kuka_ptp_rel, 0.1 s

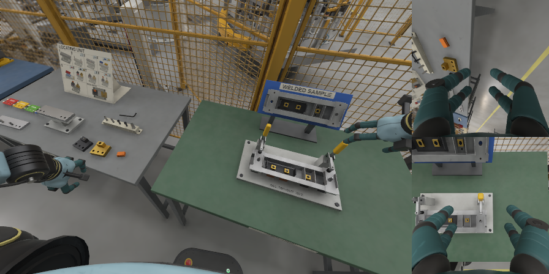R joints 82 84 -80 105 -103 72 -57, 512 -439 1110, 40 -7 -91, -17 -98 0, 90, tips 18 -53 131, 19 52 131, -19 53 131, -19 -53 131. L joints 27 120 -67 133 -128 43 -134, 302 500 990, 27 30 -91, -96 4 -27, 32, tips 19 24 131, 19 -24 131, -19 -24 131, -19 24 131. Torso joints 811. Base. Camera 128 12 1506, 62 10 -77, 15 -99 0

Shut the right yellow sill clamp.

END
